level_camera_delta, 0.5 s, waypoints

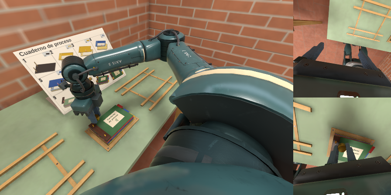R -198 391 308, 0 100 -1, 11 1 99, 24. L -390 144 -149, 0 100 0, 59 0 81, 110. Base. Head -54 43. Camera 466, 0 68 73, 100 0 0

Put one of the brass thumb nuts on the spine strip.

R469501479500465501490 L500500500 B500500500
